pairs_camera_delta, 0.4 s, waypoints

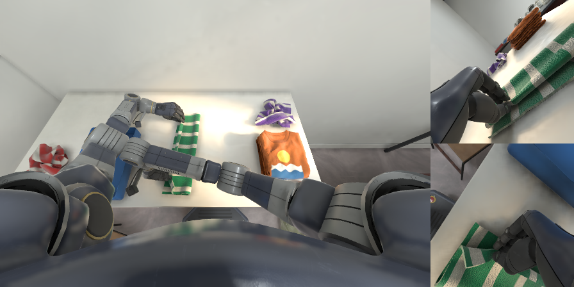R -210 149 619, 55 43 71, -83 20 52, 0, tips 15 31 124, 21 47 125, 4 45 124, -13 47 122, -27 49 109. L -180 -122 763, 54 32 78, -84 12 53, 0, tips 16 -40 125, 21 -54 127, 5 -50 127, -13 -47 122, -28 -49 109. Base. Head 0 62. Camera 645, 0 -47 -88

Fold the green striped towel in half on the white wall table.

R: position x=+0 y=+0 z=+0 grip=-1 thumb thumb_x=+5 thumb_y=+36 thumb_z=-17 index index_x=-2 index_y=-20 index_z=-11 middle middle_x=+1 middle_y=-9 middle_z=-5 ring ring_x=+0 ring_y=+1 ring_z=+0 | L: position x=+1 y=+1 z=-1 thumb thumb_x=+4 thumb_y=-39 thumb_z=-21 index index_x=-2 index_y=+24 index_z=-12 middle middle_x=-1 middle_y=+14 middle_z=-8 ring ring_x=+0 ring_y=+0 ring_z=+0 little little_x=+0 little_y=+0 little_z=+0 | base forward=+0 left=+0 turn_left=+0.0
